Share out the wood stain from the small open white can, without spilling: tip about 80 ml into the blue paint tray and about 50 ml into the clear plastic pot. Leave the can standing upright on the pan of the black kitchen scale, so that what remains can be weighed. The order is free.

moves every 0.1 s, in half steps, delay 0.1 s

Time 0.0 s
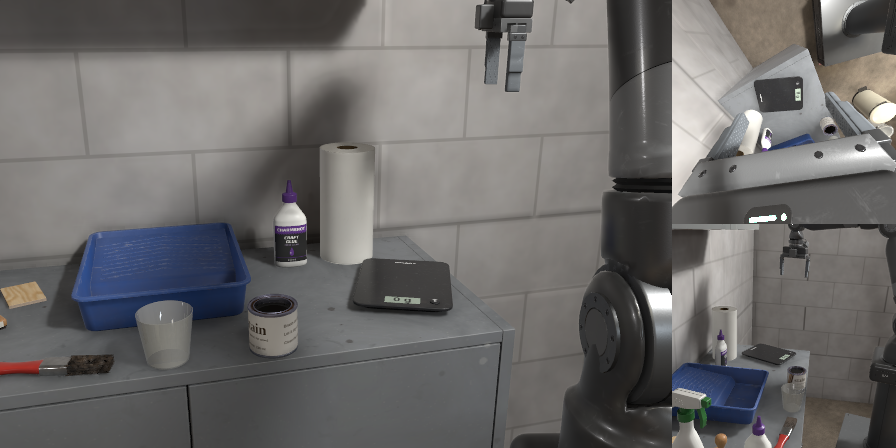C518 R565527505500600500504500400110e570464405

hold
R492504497
R484508492
R465518484501498498500
R447530476
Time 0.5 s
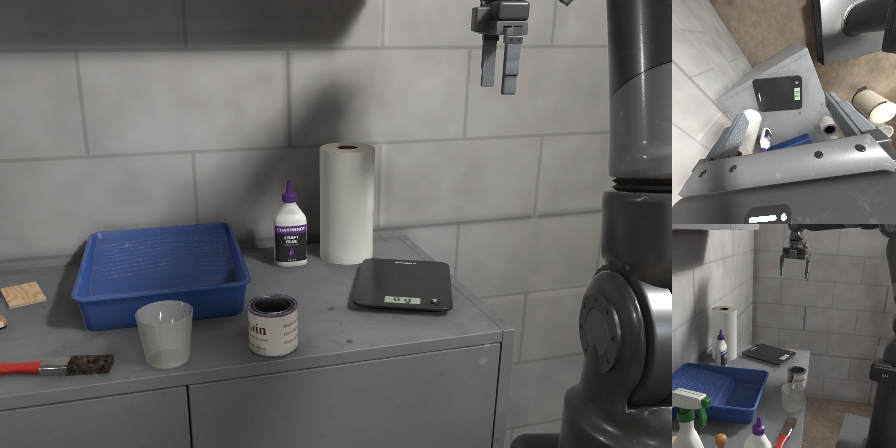C518 R562528504500600500504500400110e569464404

R427542467499498496500
R418548462499498496497
R412550460501498496500
R412550460501498496500
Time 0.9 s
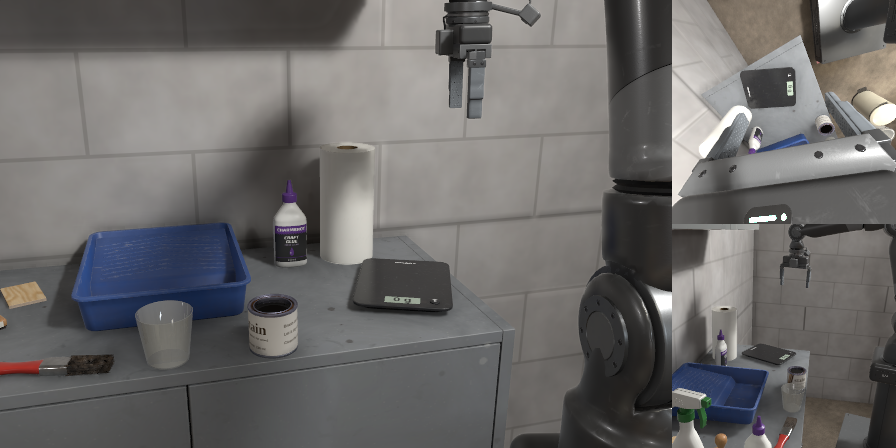C518 R547537497503600500505500400110e567463400

R412550460499498496500
R411550462499496496496
R411550462
R412552460501498498500
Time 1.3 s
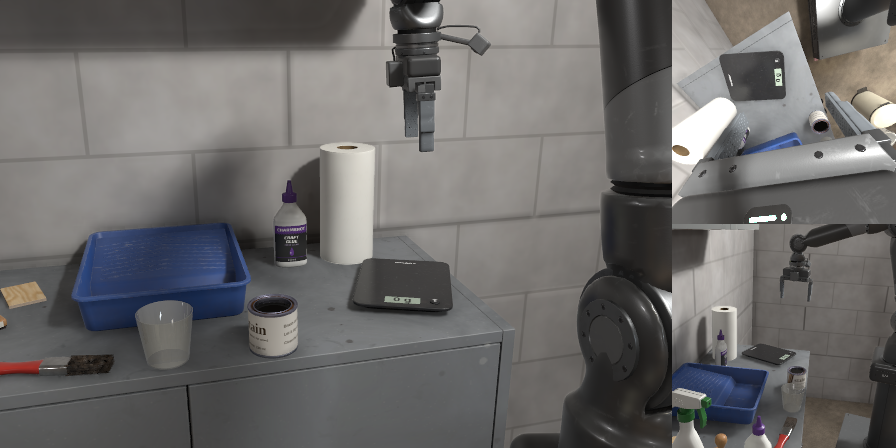C518 R526549488506600500507500400110e562463399

R412552460501498496500
R412550460501498496500
R412550460499496496500
R412550460
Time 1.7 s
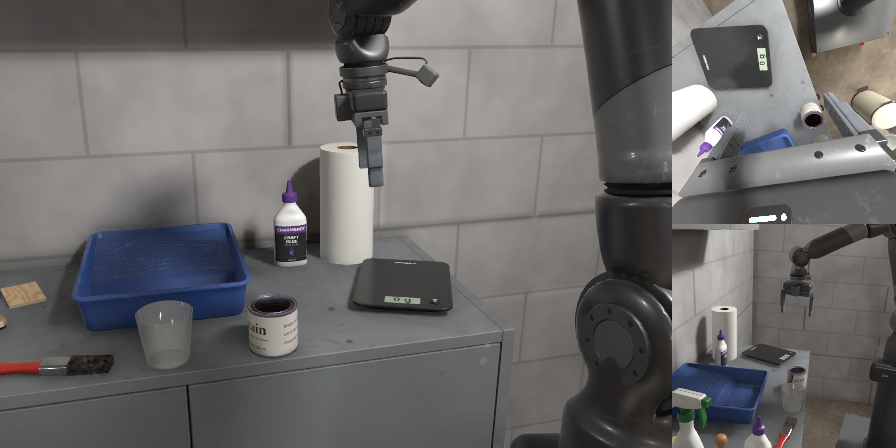C518 R510558480509600501509500400106e558464400

R410550460501498496500
R412550460501498496497e463516528
R413552463499498496500
R413552463499498497500
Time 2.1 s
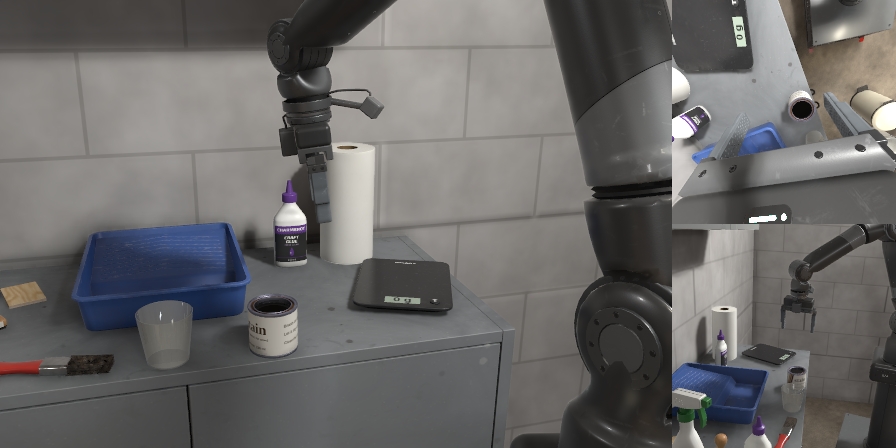C518 R492569471512599501510500401106e550467405

R416558462501496496500
R423566464501496496500
R446576474501498496500
R475580485501498498500
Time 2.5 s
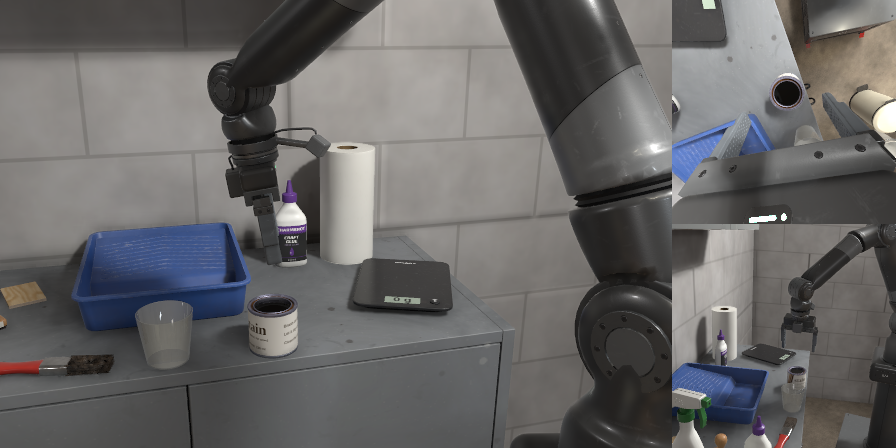C518 R475582464515599502513500401103e538472411

R497570495501498498500
R504550499
R504526501
hold
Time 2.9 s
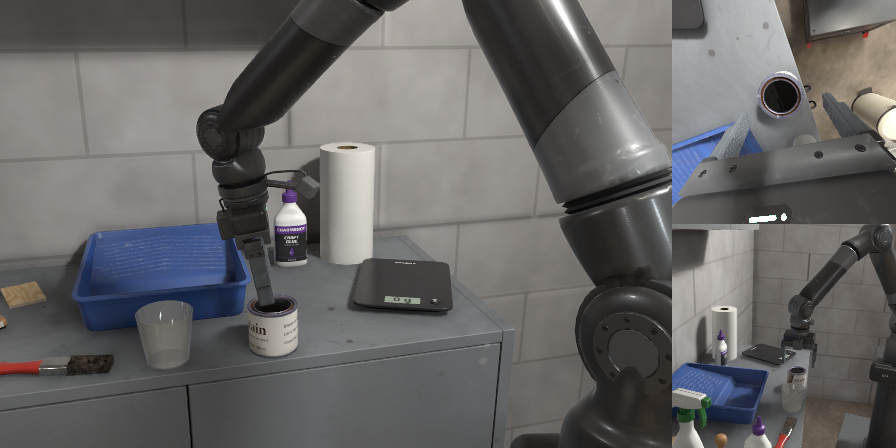C518 R474596463517599502513500401103e531477416

R502500501
hold
R500498500500500500496
R502504501
R503514503
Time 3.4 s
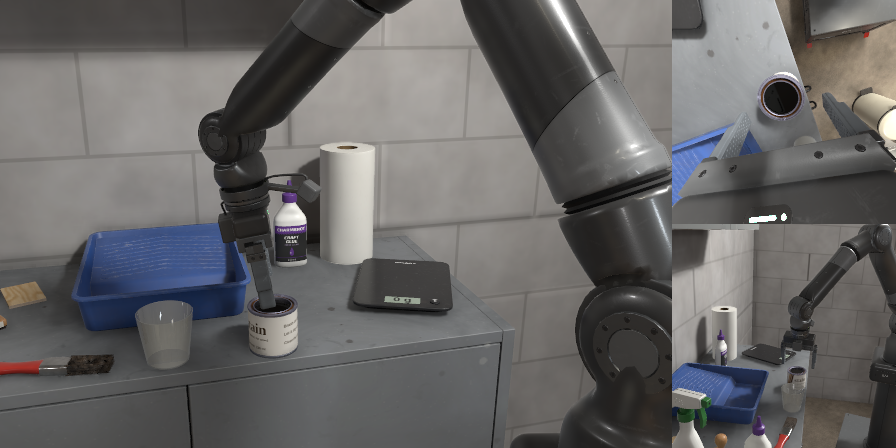C518 R475596463517599502513500401103e531477416

R504532506
R506550506
R511562506
R511564506
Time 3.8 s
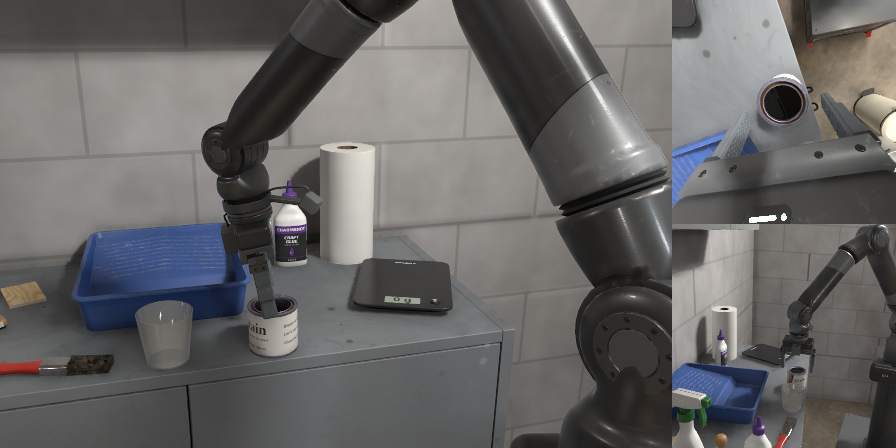C518 R476602464517599502513500401099e529479419

R509554503
R506538502
R504520501
hold
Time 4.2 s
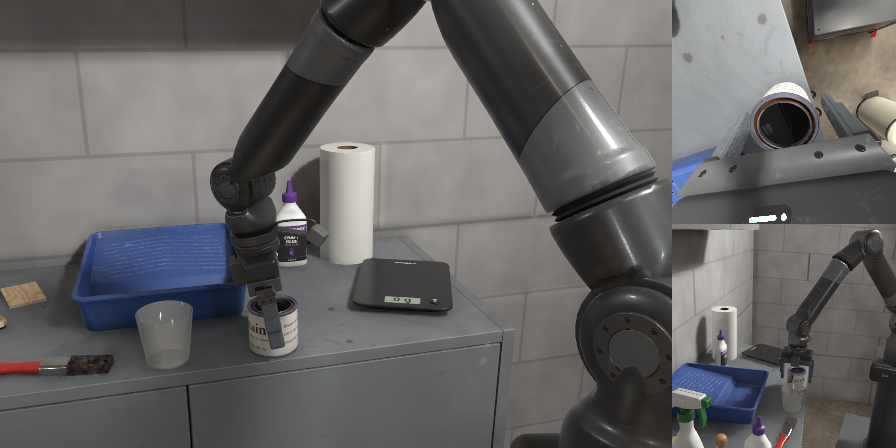C518 R477613464517599502513500401099e526484423

hold
R501498498500500500468
hold
hold
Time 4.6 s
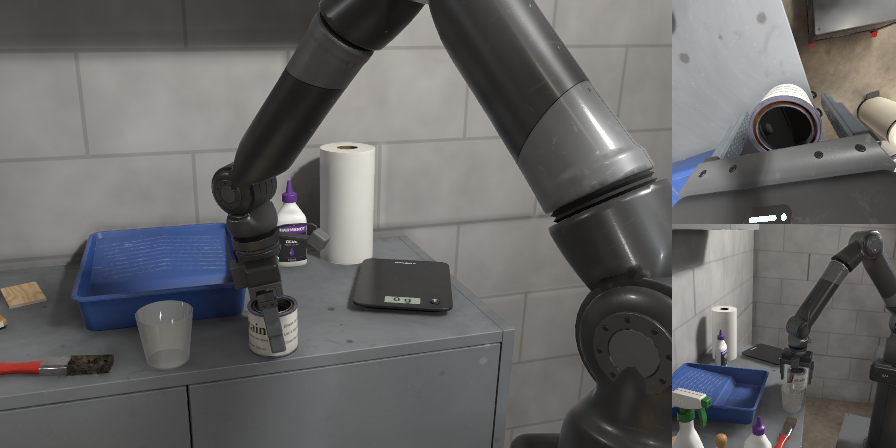C518 R478614464517599502513500401099e526484423

hold
hold
hold
hold
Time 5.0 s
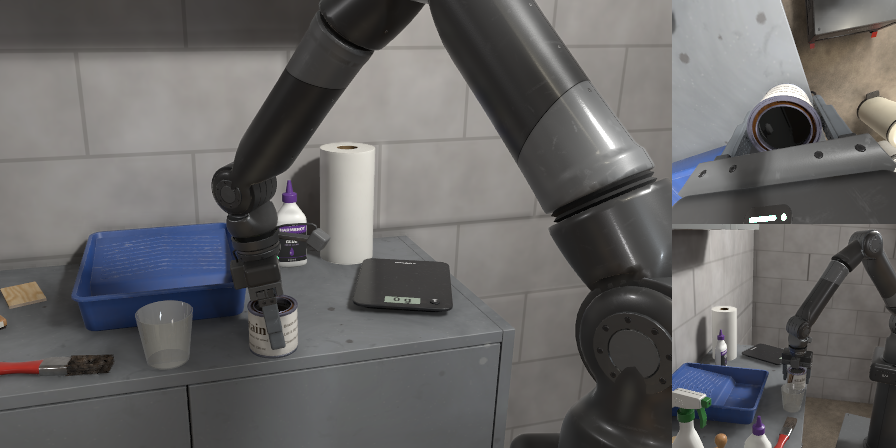C518 R478614464517599502513500401074e526484423

hold
hold
hold
hold
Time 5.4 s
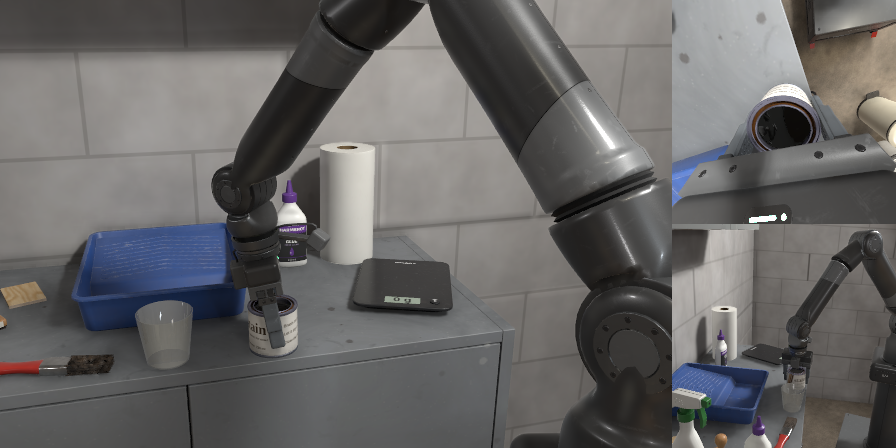C518 R478614464517599502513500401073e526484423

hold
hold
hold
R500492500
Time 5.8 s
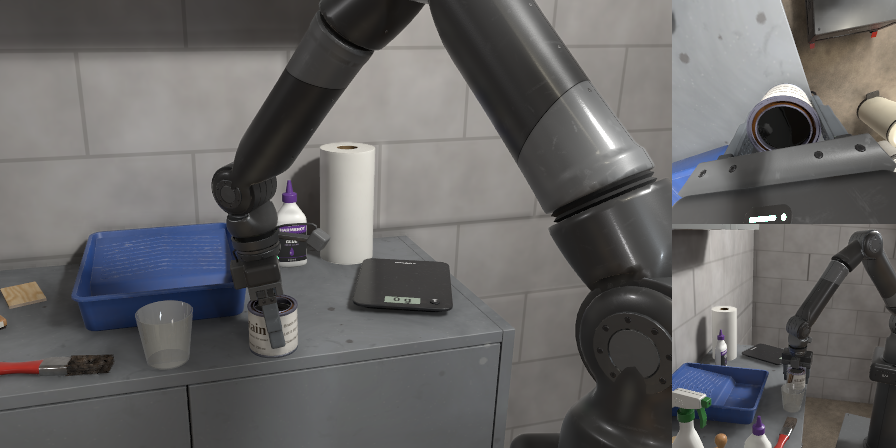C518 R478614464517599502513500401073e526484423

R500480500
R497460501499498502500
R495442503499498504500
R487424508498496506500
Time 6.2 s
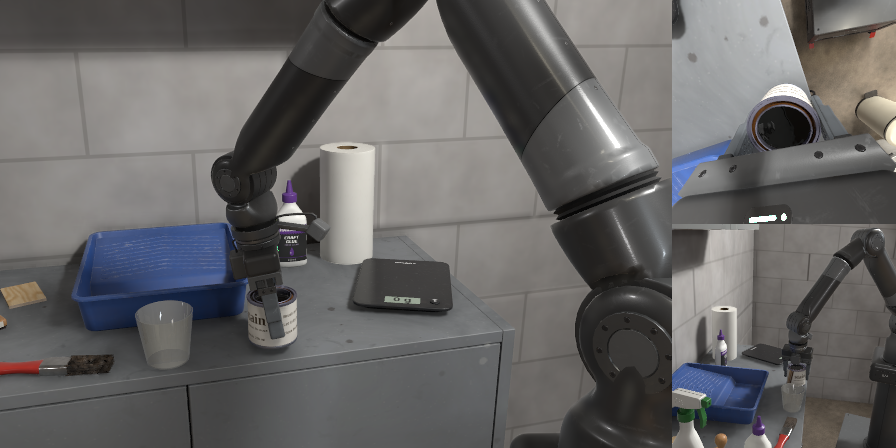C518 R477607464516599502514500401073e529481420

R473418516497496508500
R449432532497496509500e514498509
R430456544498496512500
R419476553498494512500
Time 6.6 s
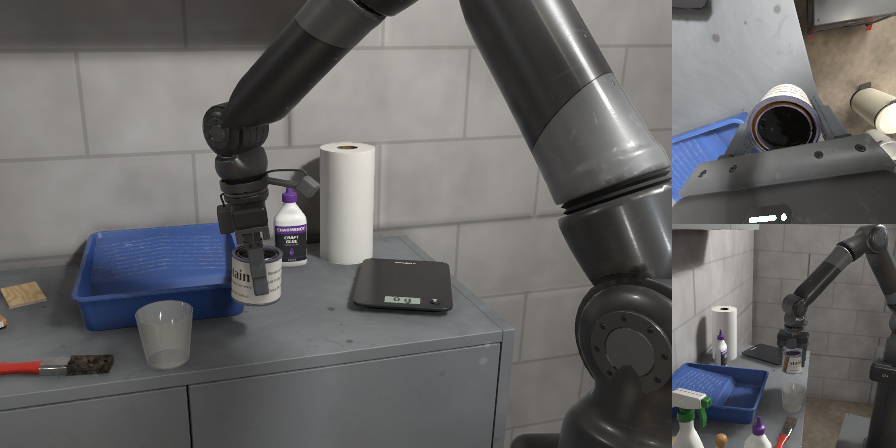C518 R470594469510599501517499401073e532479420

R415486554498494512500
R414494556498494512500
R414496556498496512500
R414498556498496512500
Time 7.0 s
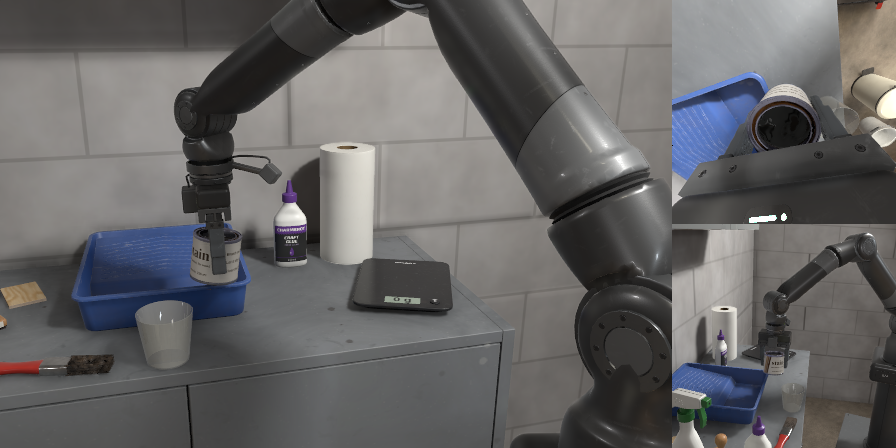C518 R452592480502600499521499402073e526487428

R414500556500496513500
R415500554500494513500
R415498552499494510500
R428498546499496510500
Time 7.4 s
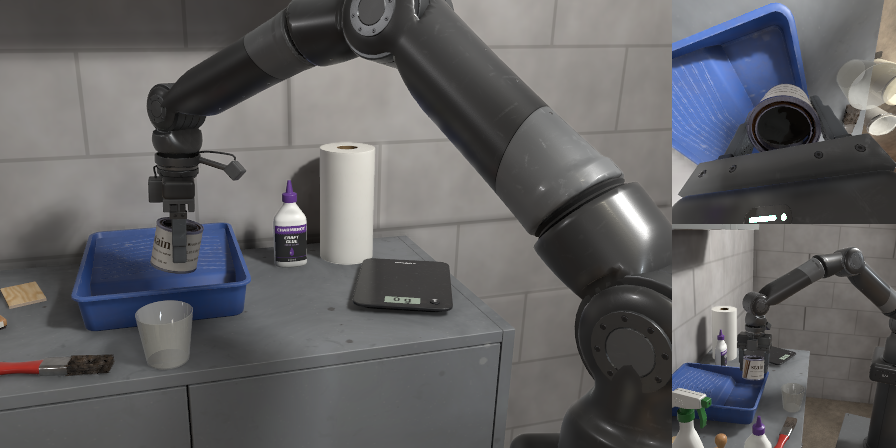C518 R434592492494600498525499403073e517500436

R441500537499498508500
R460498527500498506500
R473500516501498504500
hold
